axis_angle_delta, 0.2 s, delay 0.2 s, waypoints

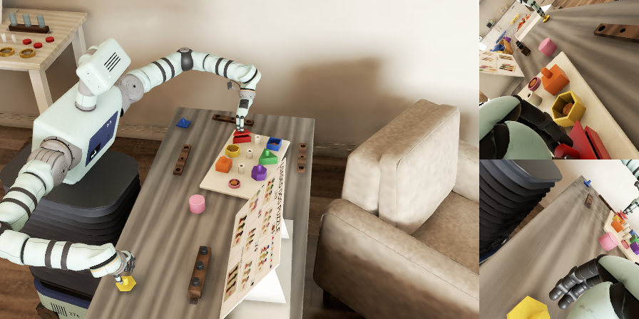R 431 -400 47, 0 0 -100, -5 100 0, 31, tips 13 18 104, 18 61 105, 3 62 105. L 525 377 77, 0 0 -100, -15 99 0, 9, tips 13 -28 105, 18 -51 106, 4 -50 105. Base. Camera 1057 -1238 1260, -25 74 -62, 95 32 1

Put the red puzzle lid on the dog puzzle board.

right position: -0.1 0.0 -1.7; rotation: 0.84 -0.54 0.05 0.5; gripper: 2.5; thumb: 0.0 0.1 0.1; index: 0.0 -0.3 0.0; middle: 0.1 -0.1 0.0
left position: 0.0 0.0 -1.2; rotation: 0.41 -0.22 0.88 0.8; gripper: 0.0; thumb: 0.1 -1.1 -0.4; index: -0.1 0.7 -0.2; middle: 0.0 0.3 -0.1
base: 0.0 0.0 0.0
